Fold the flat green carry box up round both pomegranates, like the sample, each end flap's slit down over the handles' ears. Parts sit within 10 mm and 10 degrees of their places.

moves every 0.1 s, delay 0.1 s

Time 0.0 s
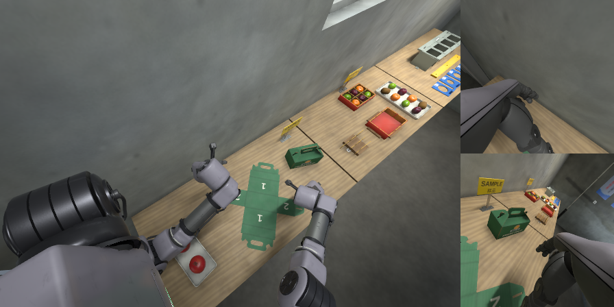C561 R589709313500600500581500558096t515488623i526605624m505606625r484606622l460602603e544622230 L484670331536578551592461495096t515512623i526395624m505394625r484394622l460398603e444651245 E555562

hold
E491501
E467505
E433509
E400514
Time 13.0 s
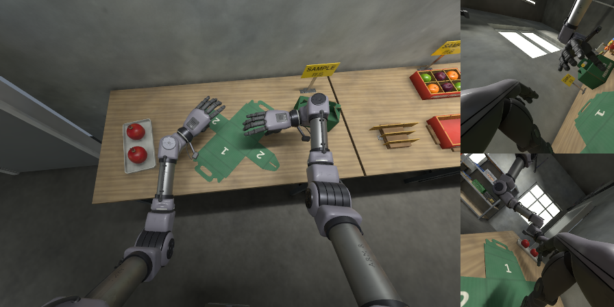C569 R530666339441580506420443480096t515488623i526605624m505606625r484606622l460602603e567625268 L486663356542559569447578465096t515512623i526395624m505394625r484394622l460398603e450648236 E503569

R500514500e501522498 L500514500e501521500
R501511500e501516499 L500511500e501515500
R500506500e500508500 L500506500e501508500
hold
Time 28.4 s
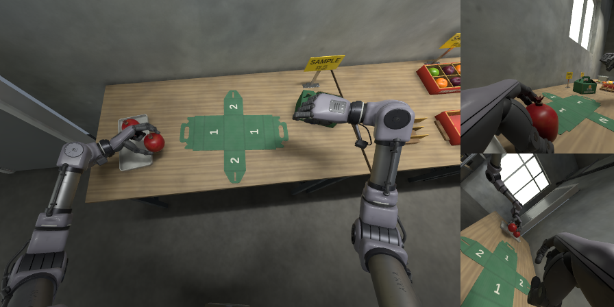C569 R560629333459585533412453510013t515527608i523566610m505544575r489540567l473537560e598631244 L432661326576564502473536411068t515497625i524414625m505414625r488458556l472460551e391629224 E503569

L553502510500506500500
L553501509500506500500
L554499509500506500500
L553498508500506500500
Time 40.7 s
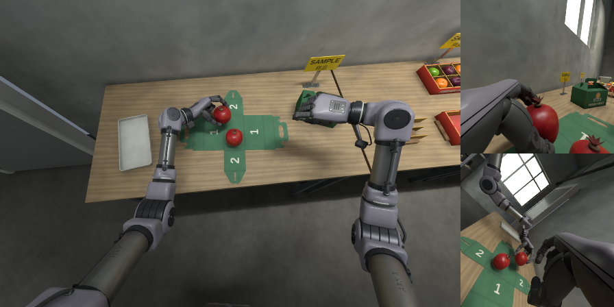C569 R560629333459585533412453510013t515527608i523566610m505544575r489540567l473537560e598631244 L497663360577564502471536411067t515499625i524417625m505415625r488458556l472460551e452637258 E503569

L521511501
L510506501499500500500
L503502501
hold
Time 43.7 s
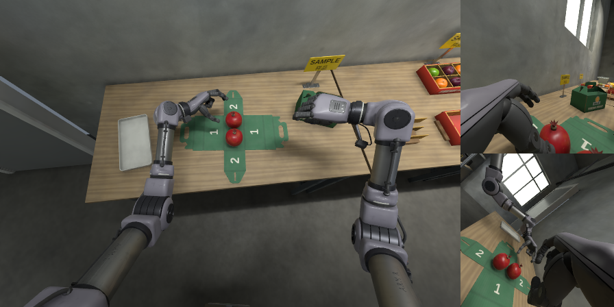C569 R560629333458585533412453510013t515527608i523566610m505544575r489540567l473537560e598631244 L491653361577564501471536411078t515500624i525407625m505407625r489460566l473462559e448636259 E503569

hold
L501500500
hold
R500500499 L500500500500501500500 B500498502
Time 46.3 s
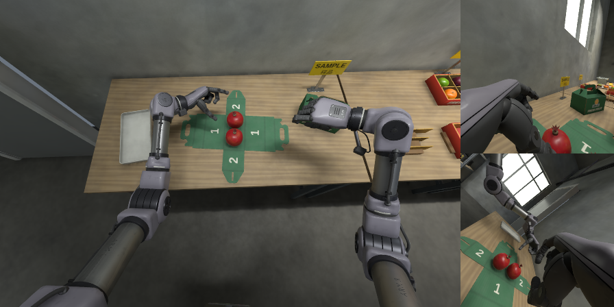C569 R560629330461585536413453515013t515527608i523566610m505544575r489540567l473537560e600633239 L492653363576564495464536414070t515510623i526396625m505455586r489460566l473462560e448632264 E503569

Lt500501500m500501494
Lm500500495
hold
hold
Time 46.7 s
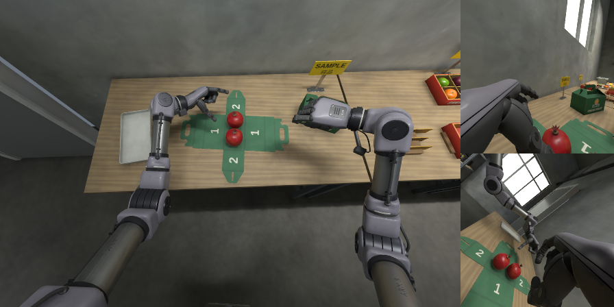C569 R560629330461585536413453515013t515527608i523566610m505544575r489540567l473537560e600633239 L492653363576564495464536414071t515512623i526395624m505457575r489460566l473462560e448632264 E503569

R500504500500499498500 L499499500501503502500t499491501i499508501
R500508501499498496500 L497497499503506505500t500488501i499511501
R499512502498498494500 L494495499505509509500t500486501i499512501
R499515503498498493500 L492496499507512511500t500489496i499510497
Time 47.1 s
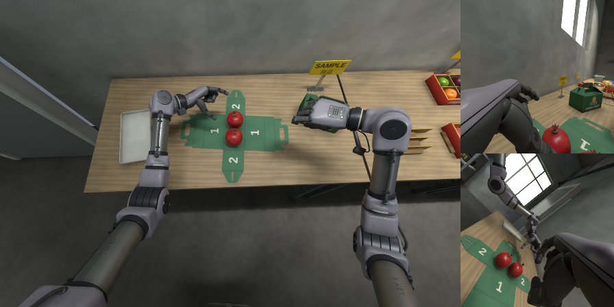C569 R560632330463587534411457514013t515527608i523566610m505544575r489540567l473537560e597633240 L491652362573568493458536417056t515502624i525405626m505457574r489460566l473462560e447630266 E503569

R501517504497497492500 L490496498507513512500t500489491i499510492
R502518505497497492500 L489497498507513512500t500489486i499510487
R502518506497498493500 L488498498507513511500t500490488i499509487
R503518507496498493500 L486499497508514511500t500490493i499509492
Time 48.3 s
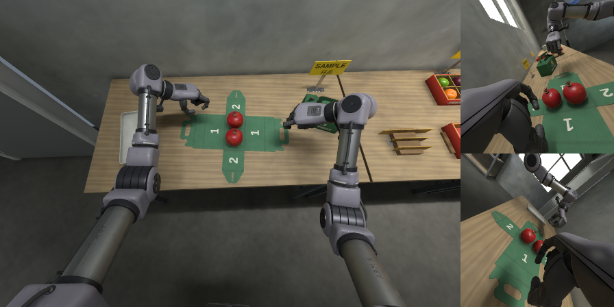C569 R563655341489597520401486510013t515527608i523566610m505544575r489540567l473537560e577631257 L469658359524597495408521468014t516475609i523434609m505457574r489460566l473462560e443619277 E503569

R504519516498500493500 L477519497509511512500t500501500i500500501l500501500
R504520515498499493500 L475520496509511512500t500500499i500501500l500501500
R504521513498498492500 L475520495508512512500t500499500i500499500l500500501
R503522511498498492500 L476520494507512512500i500499500
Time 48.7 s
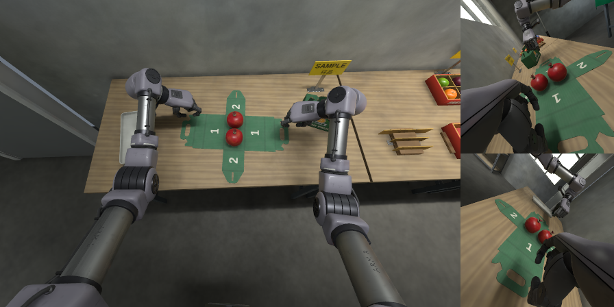C569 R565663346497599517401495510013t515527608i523566610m505544575r489540567l473537560e573627263 L460665358509599504402510483014t516474608i523435610m505457574r489460566l473463559e442620276 E503569

R502521507497498493500 L479517495505511510500
R501519504497497495500 L484515495504510508500
R501517502498498497500 L489513496502507506500
R500516500499499498500 L495512496500504503500
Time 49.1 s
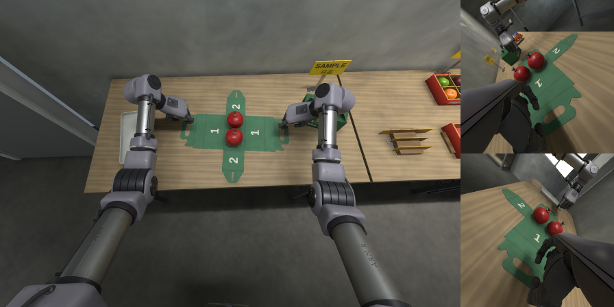C569 R567673350506599512400506505013t515527608i523566610m505544575r489540567l473537560e569622269 L450674355495599512400495502013t516473608i523434610m505457574r489460566l473463560e441621275 E503569

R500515498 L498511497500502501500
R500512499 L500511499
R500508500 L501509501
R500504502 L501506501500499500500
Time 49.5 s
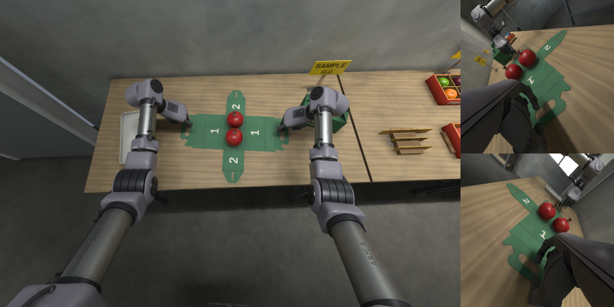C569 R567679349507599511400507505013t515527608i523566610m505544575r489540567l473537560e568621270 L449679354494599512400493505013t516473608i523434610m505457574r489460566l473463560e441621275 E503569

R500502502 L500503501
hold
hold
hold
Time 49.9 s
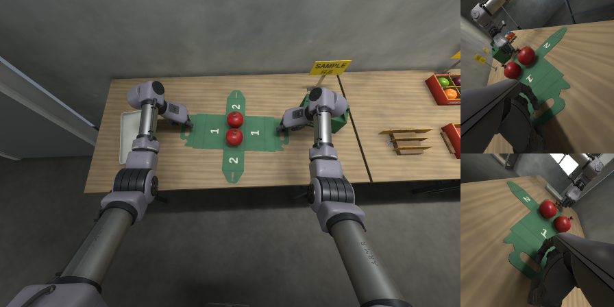C569 R567680350507599511400507505013t515527608i523566610m505544575r489540567l473537560e568621270 L449680355493599512400493504013t516473608i523434610m505457574r489460566l473463560e441621275 E503569

R500505500 L500505500
R500510500 L500510500
R500511500 L501511500
R500509500 L501509501
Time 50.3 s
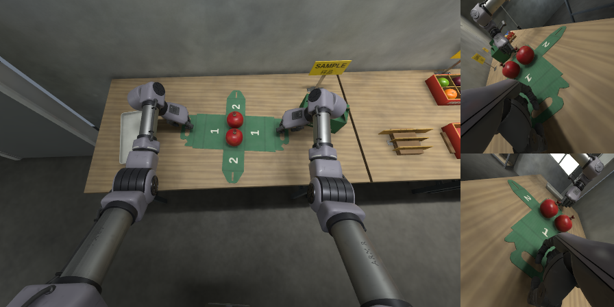C569 R567682350507599511400507505013t515527608i523566610m505544575r489540567l473537560e568620271 L449683355494599512400493504013t516473608i523434610m505457574r489460566l473463560e442620276 E503569

R500508500 L500508500
R500506500 L499506500
R500504499 L500504500
hold
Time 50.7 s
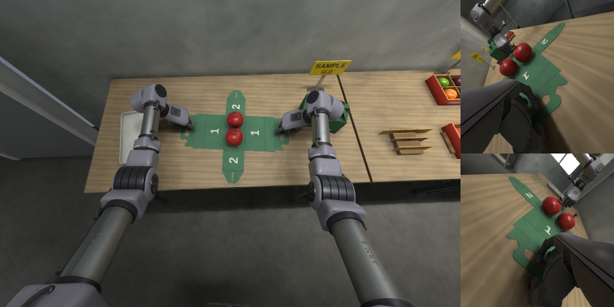C569 R566685350507599512400507505012t515527608i523565609m505544575r489540567l473537560e568620271 L449685355494599512400493504013t516473608i523434609m505457574r489460566l473463560e442620276 E503569

R501503499 L499503499
hold
Li500499502
R502502499i500502501 L498502499
R504502499 L496502499
R506502499i500502502 L494502500
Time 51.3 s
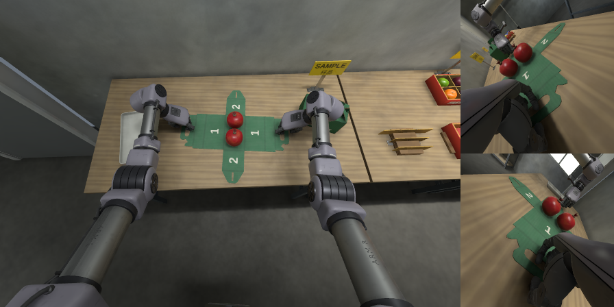C569 R567685350507599512400506505013t515527608i523566609m505544575r489540567l473537560e568619271 L449685355494599512400494504013t516473608i523434609m505457574r489460566l473463560e441619277 E503569

R507501499501501499500 L493502500
R505498498501501498500i500500501 L494499499500499502500
R503495498500500496500 L495495498500499504500
R501491498499500493500t501500500i500496500 L498490498500499507500i500503500
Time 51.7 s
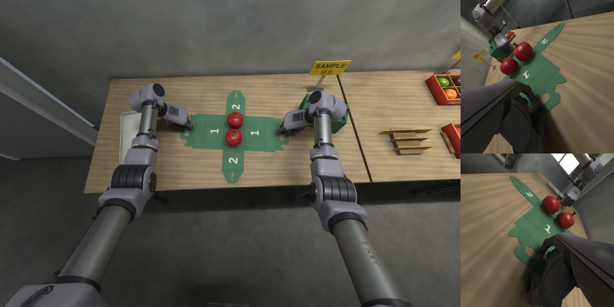C569 R569684350509599512400508506015t515527608i523570611m505544575r489540567l473537560e569621270 L447684355493599512400492503014t516473608i523430611m505457574r489460566l473463560e441620276 E503569

R499486500499501491500i500495499 L501486499501499510500i500505499
R497482500499502488500i499494498 L503482500501499513500i500506498
R496479501499502485500i500493497 L504479500501499515500
R494478500499502484500 L506478500501498516500i500506497
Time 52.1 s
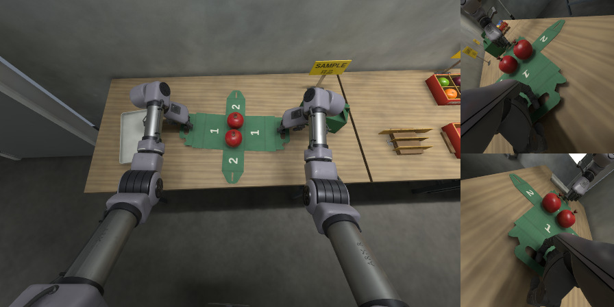C569 R568679350521597511402520507015t516527608i523570612m505544575r489540567l473537560e564623269 L447679355480597513402479502015t516473608i523431612m505457574r489460566l473463560e445622274 E503569

R493477500499502484500i500493497 L507478499501498516500i500507496
R492478500499502484500i500493497 L509478499500498515500
R491478501499502485500i500493497 L509478500500498514500i500507496
R490478502499501487500i500493497 L509478501501498513500
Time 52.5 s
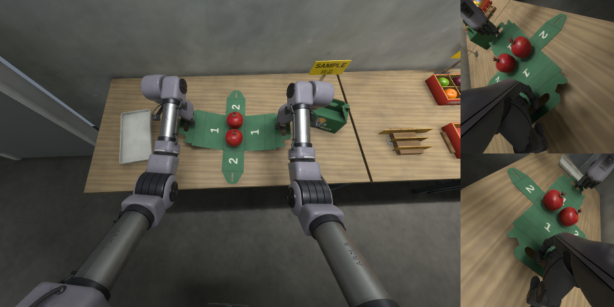C569 R566669349543590509410542509014t516527608i523568611m505544575r489540567l473537560e554623269 L450669354458590513409458499014t516473608i523432610m505457574r489460566l473463560e456623273 E503569

R490479502500501488500 L510479501501499512500i500506497
R488480501500501489500i500494497 L512480500500499511500i500505498
R487481500499501491500 L513481499500499509500i500505499
R487483501499501494500i500496498 L513483500500499506500i500504499
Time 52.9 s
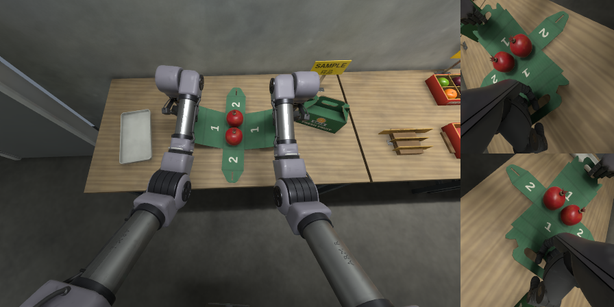C569 R561659350560580508420559511012t516527608i522564609m505544575r489540567l473537560e542619270 L454659354441580512419441496012t516473608i523436608m505457574r489460566l473463560e467619274 E503569

R488485501500500496500i500498499 L513485500500500504500
R489489501 L511489500i500502499
R490492501500500500500i500499499 L509492499i500501500
R492495501i500499500 L508495500
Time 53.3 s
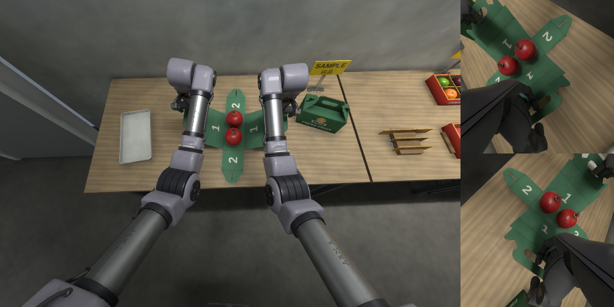C569 R556653350564577507423563511011t516527608i522563609m505544575r489540567l473537560e538617271 L459653354437577512422437496011t516473608i522436609m505457574r489460566l473463560e471617274 E503569

R495497501i500499500 L506497500i500501500
R497499500i500500499 Li500499500
Ri500503501 L501501500i500497500
hold
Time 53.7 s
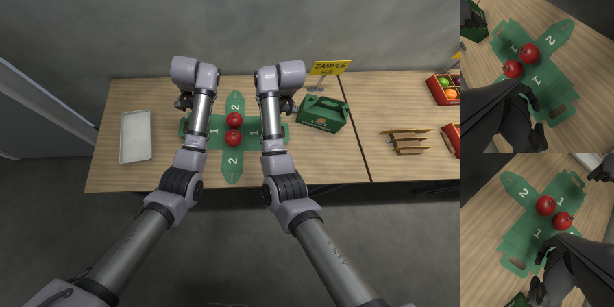C569 R554652350563577507423562511011t516527608i522563608m505544575r489540567l473537560e537616271 L461652354437577512422437496011t516473608i522436609m505457574r489460566l473463560e472617274 E503569

hold
Ri500501501
Rt499497504i500505506m500500504 Li500500501
Rt499487512i501516514m500502520r500499513l500498505
Rt499475515i502530514m500522541r500508537l500501526
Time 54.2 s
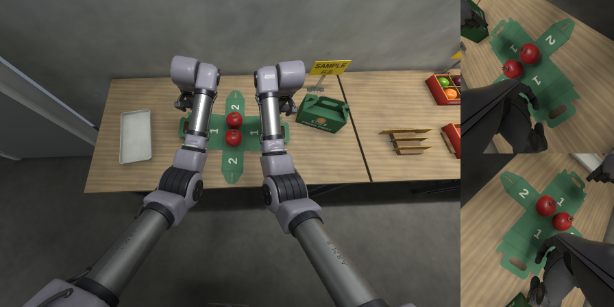C569 R554652350563577507423562511016t515525611i523569614m505543578r489540567l473537560e537616271 L461652354438577512422438496013t516473608i523434609m505457574r489460566l473463560e472617274 E503569

Rt500468510i503529508m500555543r497545553l496525546
Rt501476503i502521500m500553527r495561539l489557538
Rm500539508l488559516
Rt500494499m500517500r498523500
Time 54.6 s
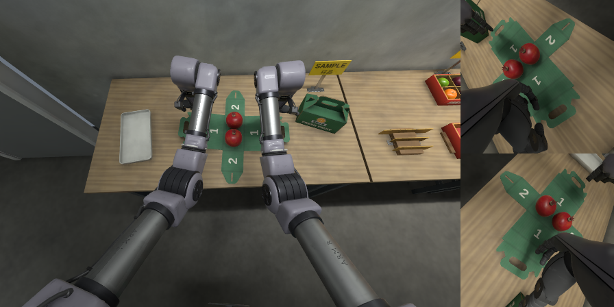C569 R554652350563577507423562511092t515492624i526603625m505595626r486588623l466576610e537616271 L461652354438577512422438496013t516473608i523434610m505457574r489460566l473463560e472617274 E503569

Rr499512498l497515494
Rr499508499l499507497
Rl499503499 Li500499500
Lt513493503i501491503m500500505r500500501
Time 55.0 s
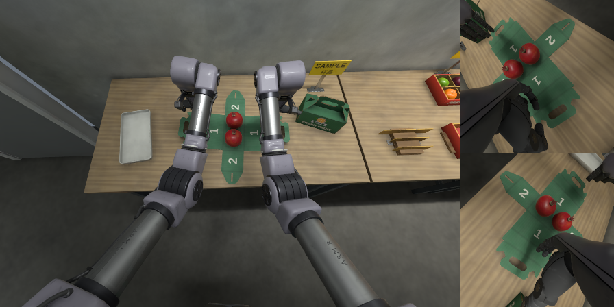C569 R554652350563577507423562511096t515488623i526605624m505606625r484606622l460602603e537616271 L461653354438577512422438496013t516473608i523434610m505457574r489460566l473463560e472617274 E503569

Rl500500501 Lt534478501i503464508m500489532r500501516l500501505
Lt545459490i506440499m500446551r499475547l499492528
Rl500501499 Lt535446474i506441487m500403528r494424547l492456543
Rl500501500 Lt505444466i504464483m500404492r492403516l484420521
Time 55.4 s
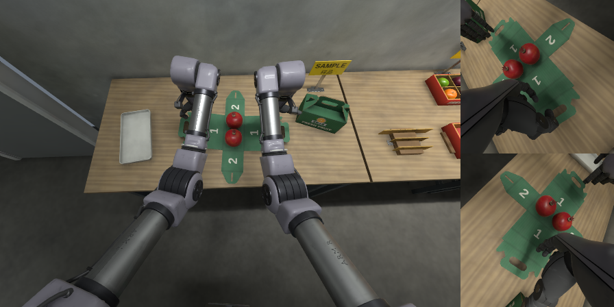C569 R554652350563577507423562511096t515488623i526605624m505606625r484607622l460601603e537616271 L461652354438577512422438496024t559444606i527384616m505426622r489451603l473461580e472617274 E503569

Rl500499501 Lt492463475i501488491r493422482l485430498
Rl500499501 Lt490483489i501493492l492463485
Rl500501500 Lm500496495
Lt496497498l499494494
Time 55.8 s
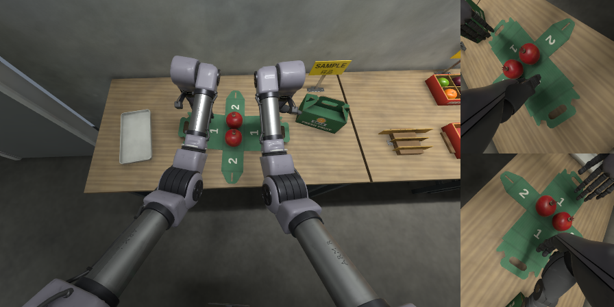C569 R554652350563577507423562511096t515488623i526605624m505606625r484607622l460601604e537616271 L461653354438577512422438496030t559399576i530360600m505348603r480357599l457383591e472617274 E503569

Lm500499499
Li500499500r500499500
hold
hold
